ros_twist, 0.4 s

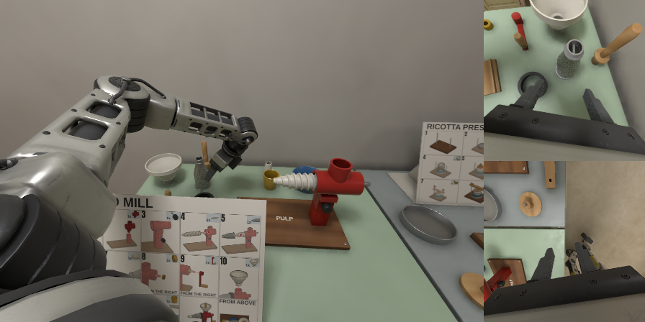R 460 -250 242, 0 0 -100, -62 -78 0, 41. L 455 481 94, -12 52 -84, 98 20 -1, 77. Base. Head 41 34. Camera 107 58 499, 63 54 -56, 66 -75 0

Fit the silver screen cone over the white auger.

right_twist: {linear: {x: 0.000, y: 0.000, z: 0.000}, angular: {x: 0.00, y: 0.00, z: 0.00}}
right_gripper: {position: 0.041}
left_twist: {linear: {x: -0.012, y: 0.074, z: -0.045}, angular: {x: 0.44, y: 0.06, z: 0.07}}
left_gripper: {position: 0.077}
cmd_vel: {linear: {x: 0.000, y: 0.000}, angular: {z: 0.000}}
head: {pan: 0.00, tilt: 0.00}
